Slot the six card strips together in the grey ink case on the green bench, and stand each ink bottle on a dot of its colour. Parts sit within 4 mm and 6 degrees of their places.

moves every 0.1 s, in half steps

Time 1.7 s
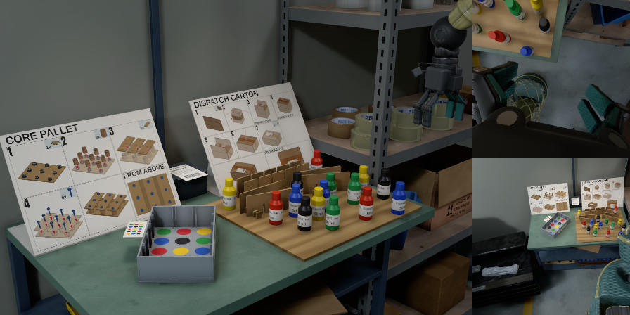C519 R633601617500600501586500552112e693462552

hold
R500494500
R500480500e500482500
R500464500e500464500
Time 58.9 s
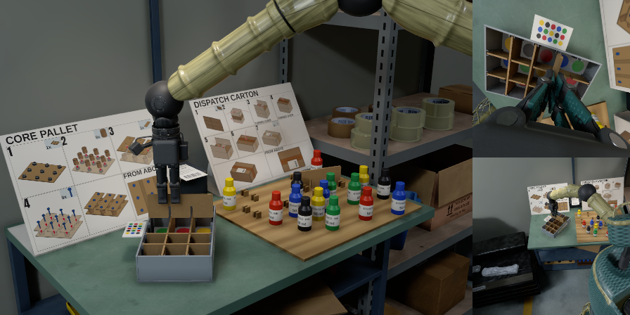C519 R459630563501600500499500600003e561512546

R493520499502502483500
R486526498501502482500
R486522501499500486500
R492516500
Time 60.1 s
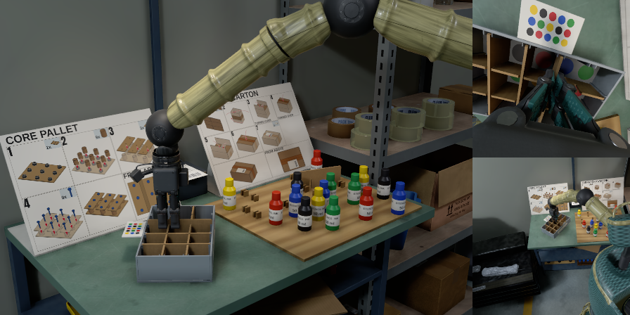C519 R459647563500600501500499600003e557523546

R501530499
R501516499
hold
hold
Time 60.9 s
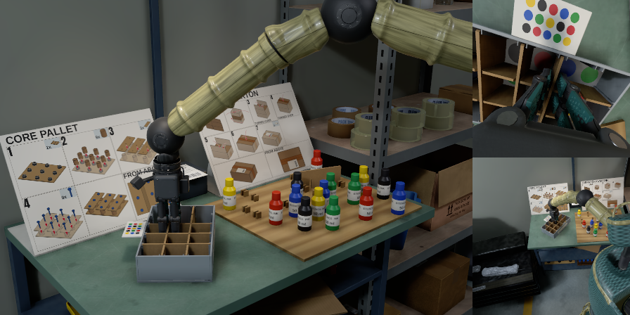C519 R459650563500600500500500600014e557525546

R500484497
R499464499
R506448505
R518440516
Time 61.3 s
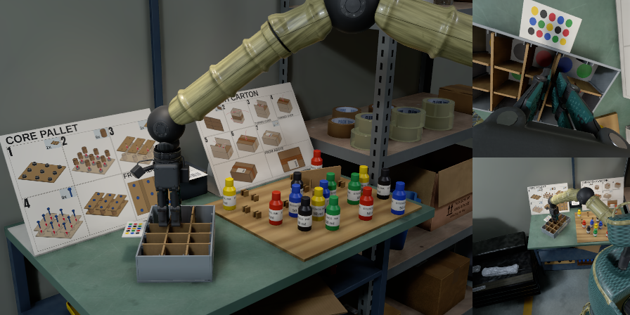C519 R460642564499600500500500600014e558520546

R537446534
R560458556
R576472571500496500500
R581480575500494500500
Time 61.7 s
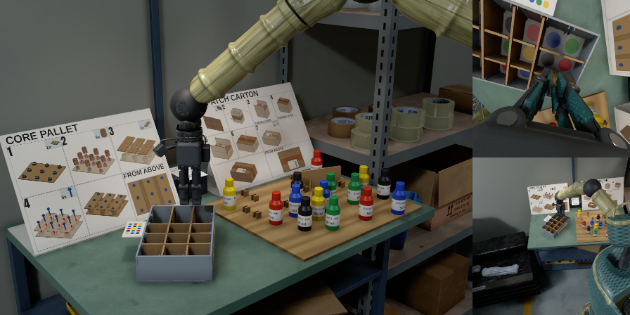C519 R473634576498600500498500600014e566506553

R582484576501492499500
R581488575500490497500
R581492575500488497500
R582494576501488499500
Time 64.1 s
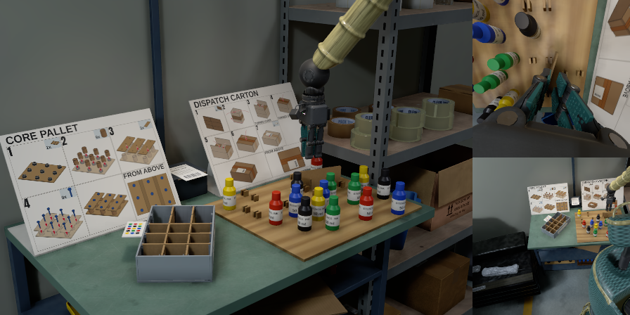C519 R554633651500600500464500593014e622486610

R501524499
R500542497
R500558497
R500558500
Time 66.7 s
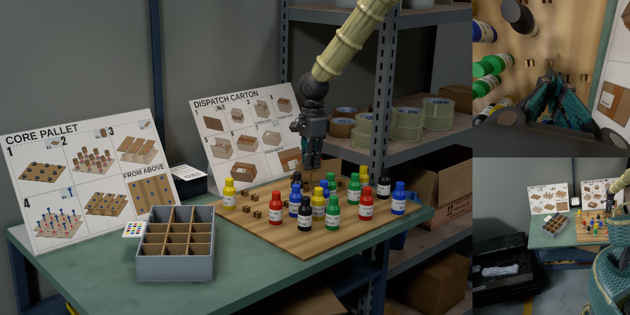C519 R554641651500600500464500593003e619490612

R482436484
R469430471
R450436459501502499500
R436448449
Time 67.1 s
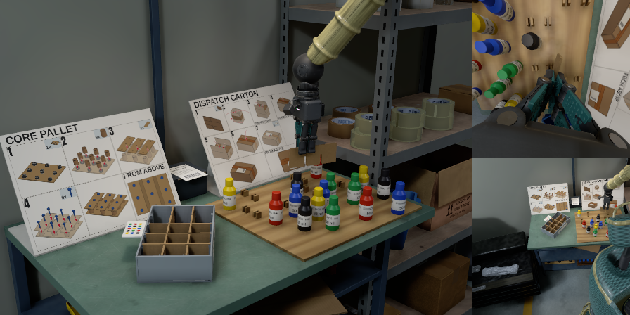C519 R548627646500600500464500593003e619482605

R426462442500504500500
R420474436500508500500
R421486435500510500500
R418492435499510501500
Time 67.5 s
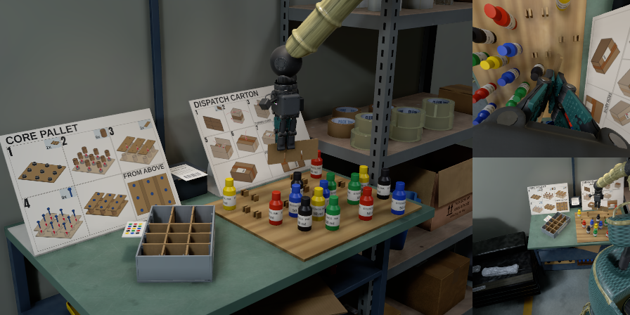C519 R531621633500600501469499595003e608481594

R417496434499512501500
R417500434500514500500
R417500434500514500500
R418502432500514500500
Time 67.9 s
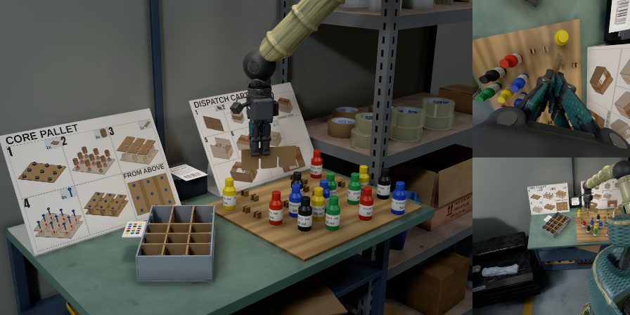C519 R513620619501600500479500598003e595484583

R420502434499514501500
R418502435500514503500
R418504435501514501500
R417504434500514500500
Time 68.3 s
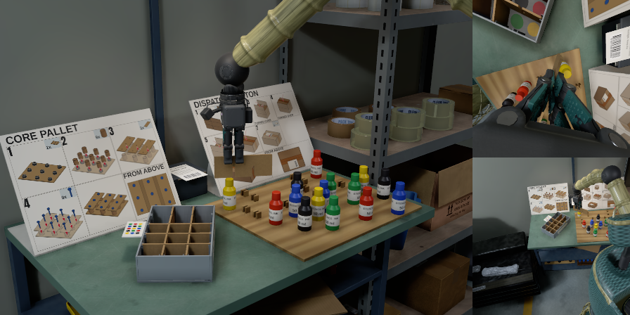C519 R495621605500600500489500599003e583490572

R417504431500512500500
R417506434500510503500
R420508436500508503500
R420512436499506501500
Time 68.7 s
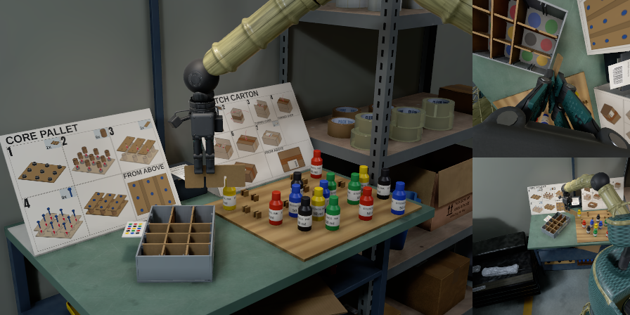C519 R477622590500600500498500600003e573499561

R420518436500504500500
R426524439
R445528454
R468528473
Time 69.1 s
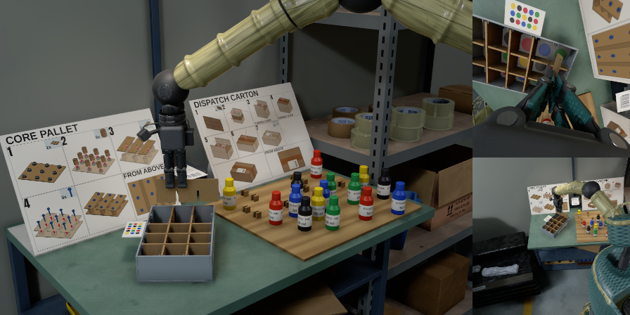C519 R461627578501600500499500600003e563512553

R488518489
R499506499
hold
hold
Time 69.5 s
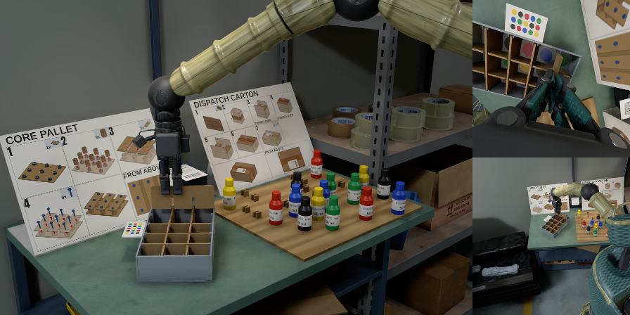C519 R460629576500600500499500600003e562515553

R500500500
R500502500
R496510499501500493500
R490518499501500484500
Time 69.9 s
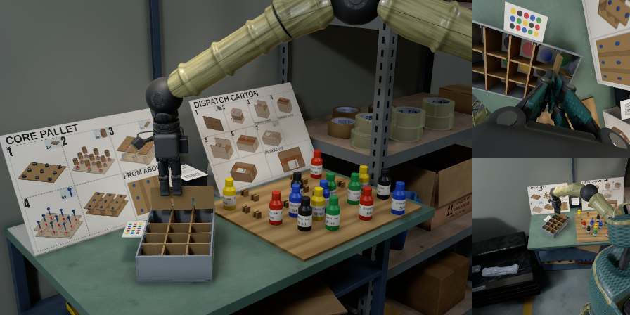C519 R459631576504600501499499600003e561517552

R484526499501500482500
R484524499499500486500
R490516499
R496508499501500501500
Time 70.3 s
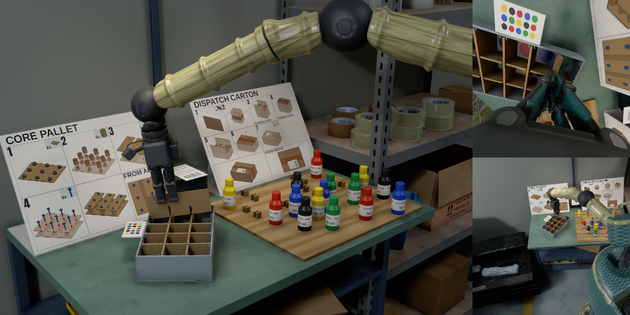C519 R456635577513599500500500600003e557531551

R501512499500500511500
R504524498501500517500
R508536500499500518500
R510548498499500516500
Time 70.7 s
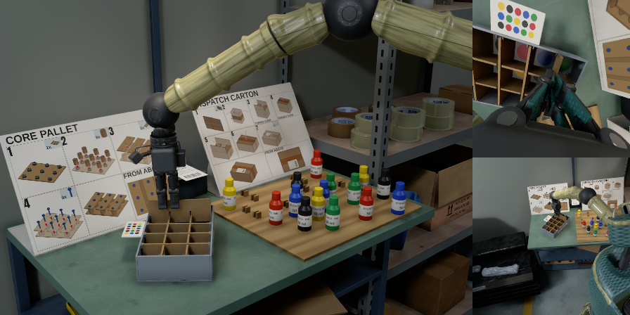C519 R458640576502600501499499600003e558525552

R508550500499500510500
R504546498
R501538499
R501532499
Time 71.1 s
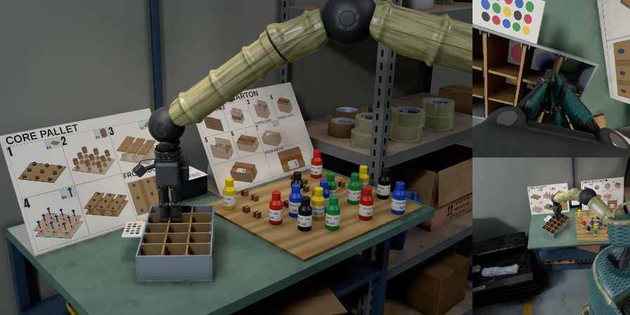C519 R458648576499600500499500600003e558528553

R503518500
hold
hold
R503512500501502501510
R503512500501502501508
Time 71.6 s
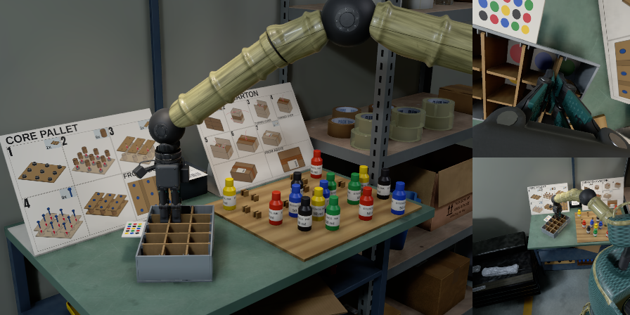C519 R458649576499600501499499600004e558528553

hold
R499498501499500501500
R500484500
R501466499
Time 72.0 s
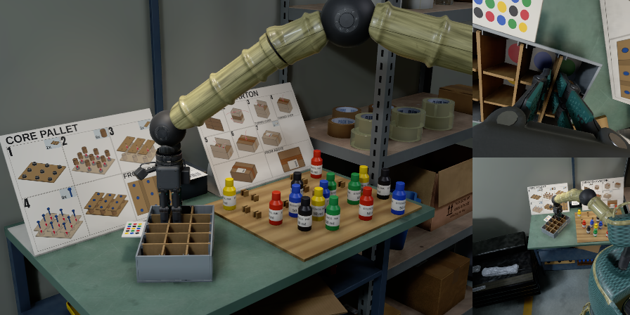C519 R458649576499600501499499600014e558528554

R504448504
R512436514
R530440533
R550452555
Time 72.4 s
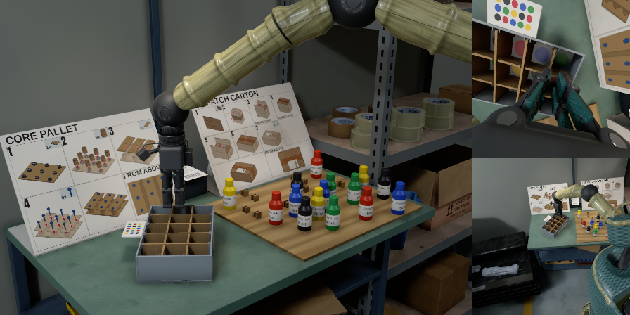C519 R461637580498600501499499600014e562517555

R562466571499500499522
R567476578
R569484578
R571488577500500497500
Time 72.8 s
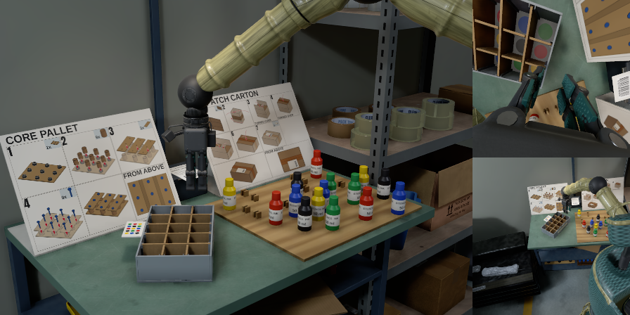C519 R476632596499600500499500600036e570506566

R571488577
R569492578
R562498568
R546504551
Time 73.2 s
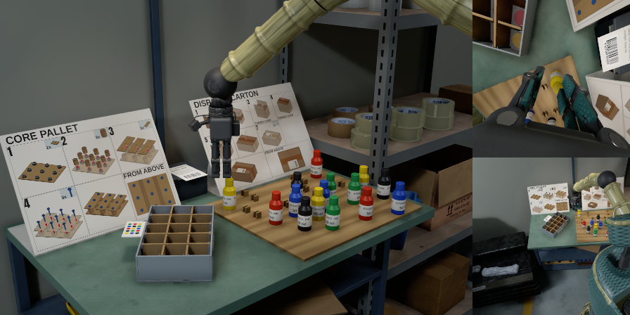C519 R491630612499600500499500600036e579500576

R526506527
R510504510501498499500
hold
hold
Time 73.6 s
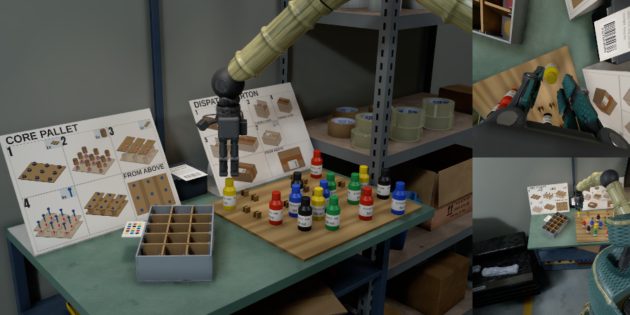C519 R494631616500600500498500600036e581500579

R500518500
R499536501
R499542501
R499534499
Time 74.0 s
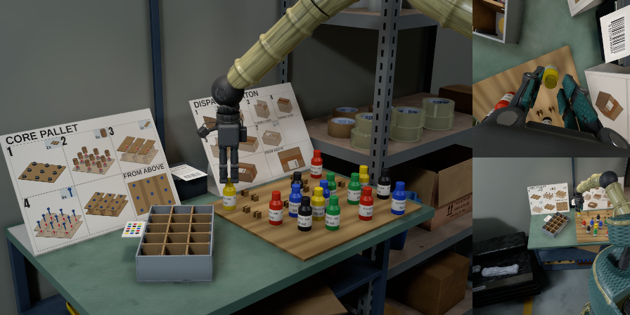C519 R494637616500600500498500600036e579504580

R503520497
hold
hold
R499498499500500500479
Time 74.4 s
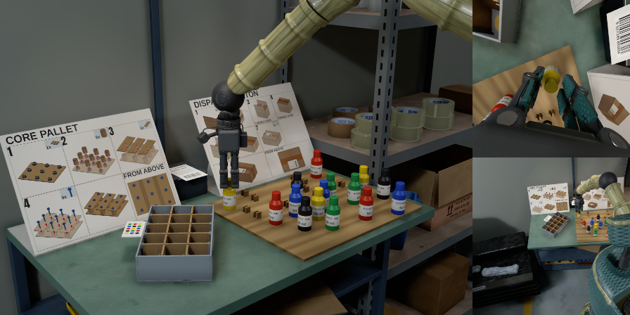C519 R494640616500600500498500600036e578505580

hold
R500500500
hold
R500496500
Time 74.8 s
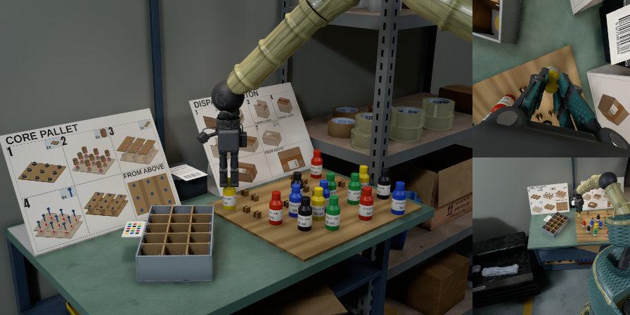C519 R494640616500600500498500600020e578505580

R500476500
R498454496
R492436479
R483434460
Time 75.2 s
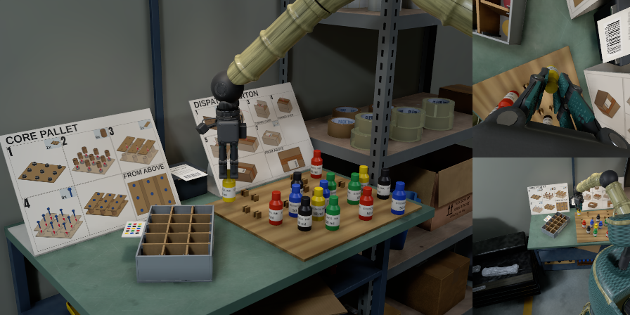C519 R493632615500600500499500600020e580500578

R466444433
R457460414
R453472404
R451482400
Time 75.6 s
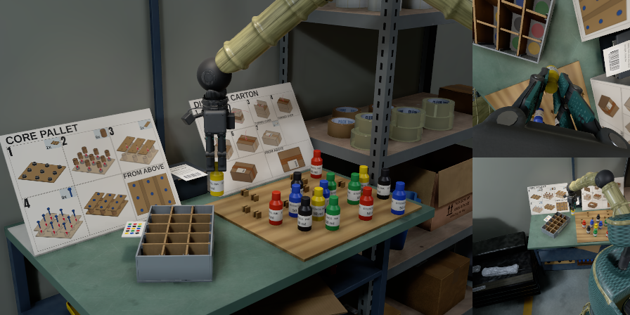C519 R485622598500600500498500600020e577495566

R451488400
R451494400
R451496400
R451496400
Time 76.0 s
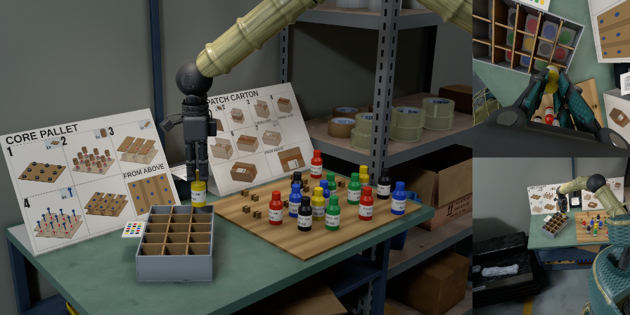C519 R474620576500600500499500600020e571497553

R451496400500502500500
R451498400
R452500398
R451500400499500501500
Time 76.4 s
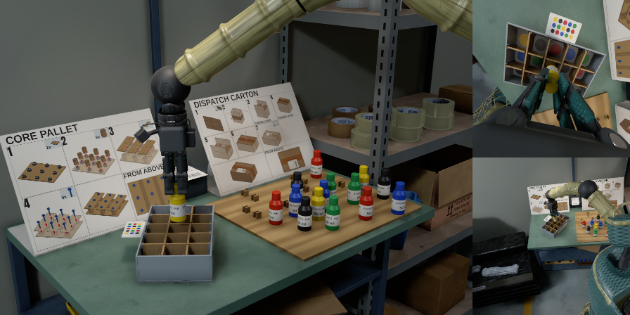C519 R463620554501600501499499600020e565502539

R452500401
R455504404
R463508422
R472510444
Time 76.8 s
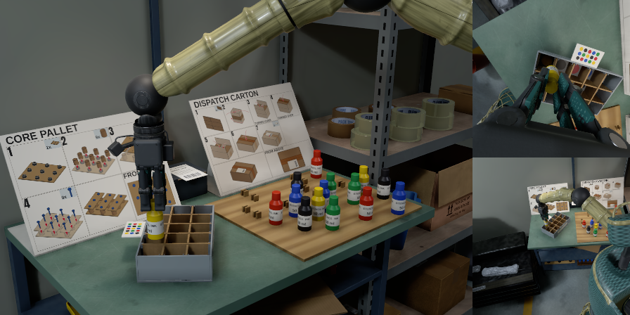C519 R454621534500600500499500600020e560509528

R488508475e493516496
R497502494
hold
hold
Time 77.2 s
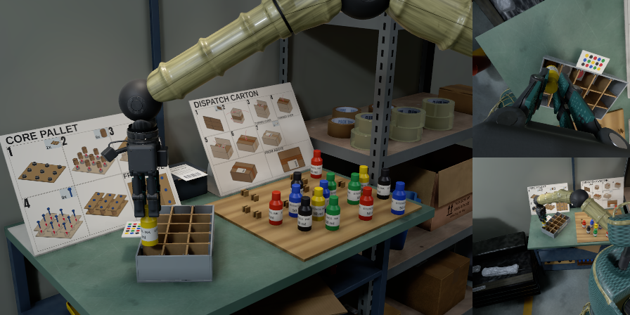C519 R452622531500600500499500600020e559512527

R500514497
R501530496501500501500
R501550499
R501558501
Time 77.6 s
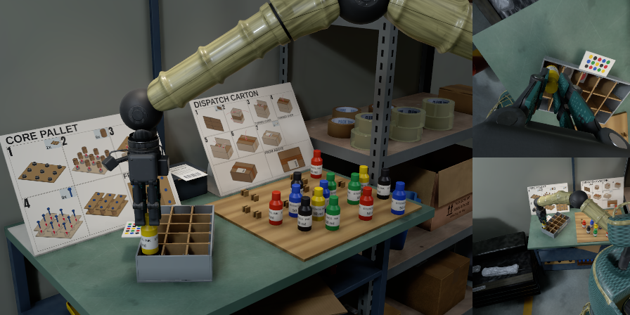C519 R452628530500600501499499600020e558515527

R501558501
R501550499
R501536499
R501524499500500500516
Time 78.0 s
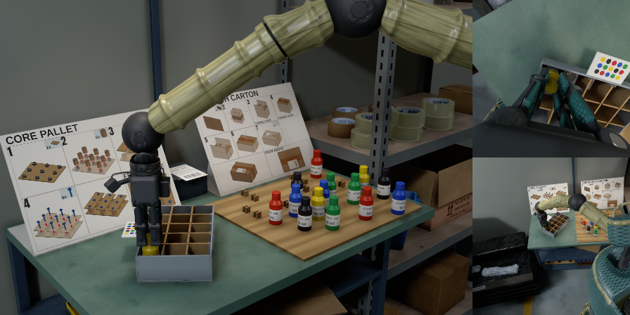C519 R452640530500600501499499600020e556521527

R500510500
hold
hold
hold
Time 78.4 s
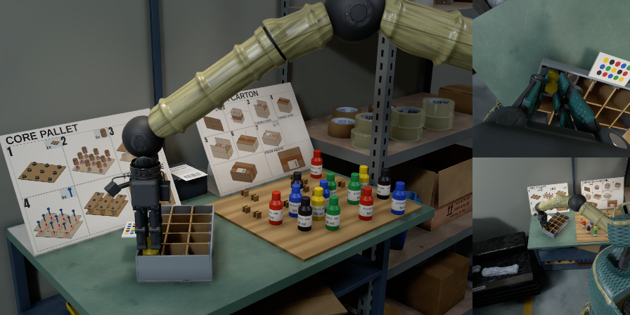C519 R452641530500600500499500600020e555522527

hold
hold
hold
R500500500
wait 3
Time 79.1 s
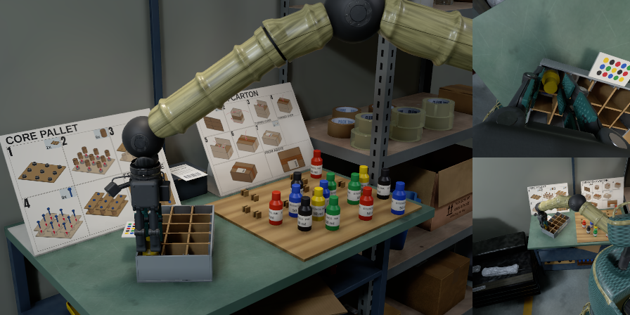C519 R452641531500600500499500600036e555523527

R500478500
R503456503
R520446511
R542452522
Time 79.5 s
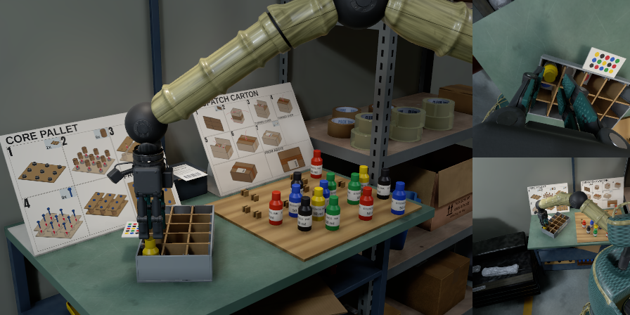C519 R455633532499600501499499600036e557516528

R565464539
R583476549
R591486555
R594492554
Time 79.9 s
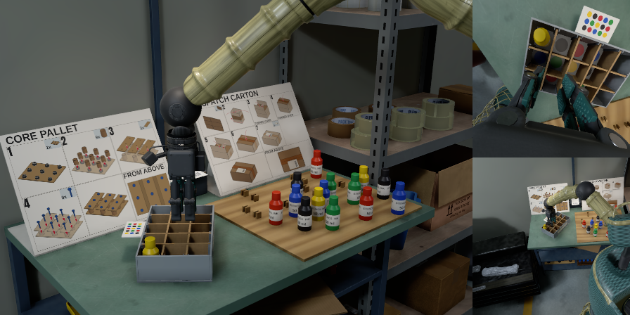C519 R473628543499600500499500600036e566499534

R594496555
R594498555
R594498555
R593500556
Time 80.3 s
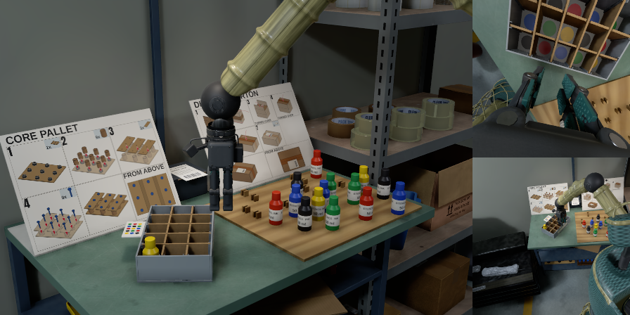C519 R493628555499600500499500600036e575486542

R593500556
R593500553
R593500553
R593502556
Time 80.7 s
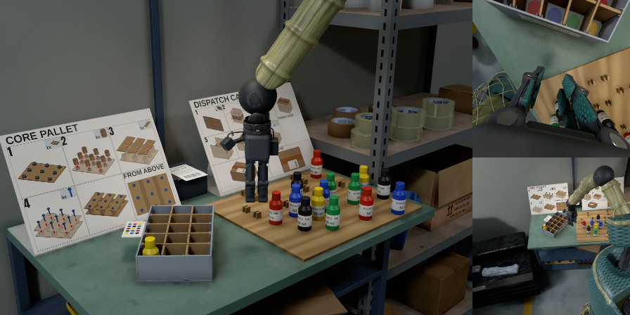C519 R513628567499600500499500600036e585477551

R591502555
R591502555
R593504553
R591506552
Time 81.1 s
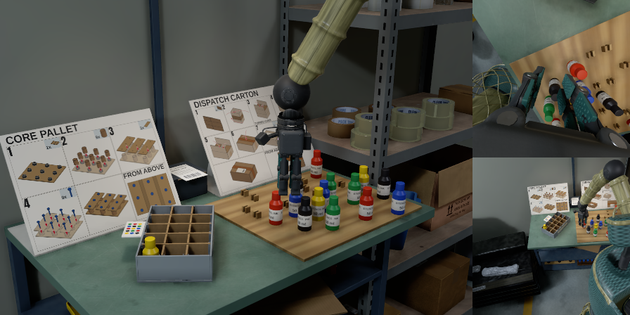C519 R534629578499600500499500600036e594471560

R569510540500500497500
R548512528
R523508513
hold
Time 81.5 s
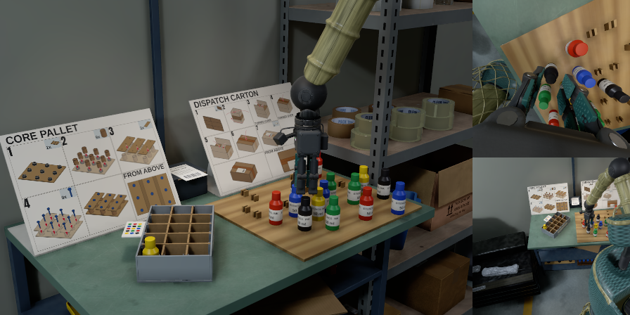C519 R543631584500600500499500600036e599470566

hold
hold
R500518500
R501538499
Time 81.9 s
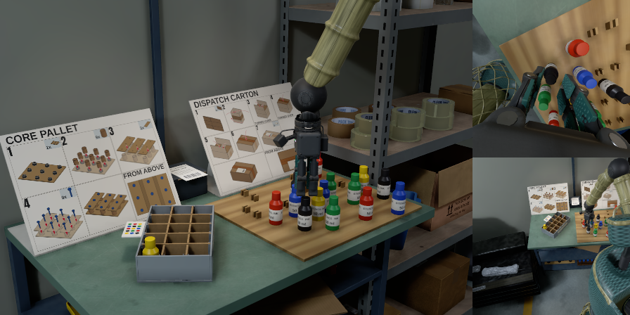C519 R543634584500600500499500600036e598470566

R501544499
R500536500
R501520499
hold
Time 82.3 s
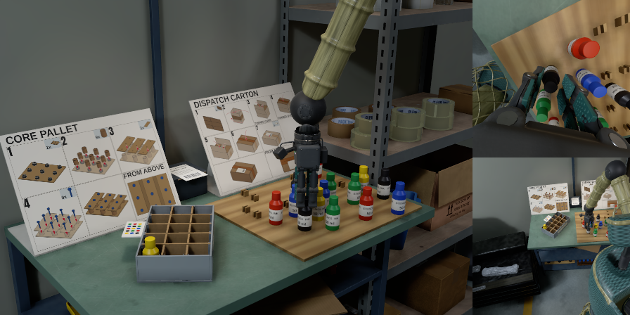C519 R543640584500600500499500600036e593475568

hold
R500500500500500500479
hold
hold
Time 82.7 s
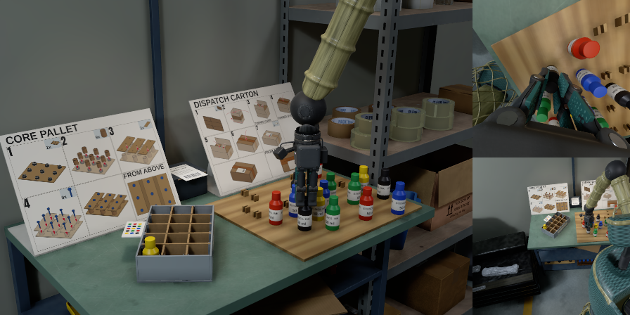C519 R543640584500600500499500600019e593476568

hold
R501496499
R500476497
R499452499
R500420500
